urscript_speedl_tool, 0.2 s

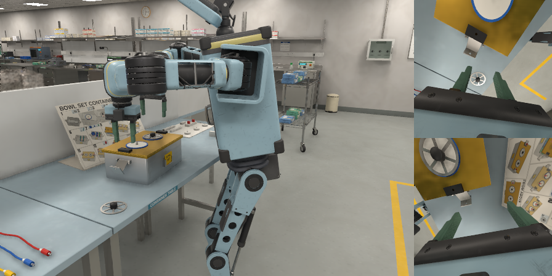R -257 308 1457, -1 100 0, -93 0 36, 104. L -289 313 1044, 0 100 2, 99 0 -14, 50. Base. Camera 510, 0 28 96, 100 -1 0

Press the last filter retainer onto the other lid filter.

speedl(in_tool([0.000, 0.000, 0.000, 0.00, 0.00, 0.00]), a=5) # right
rq_move(14) # right
speedl(in_tool([-0.201, 0.004, 0.068, 0.02, -0.04, 0.23]), a=5) # left
rq_move(140) # left
set_base([0.000, 0.000, 0.00])
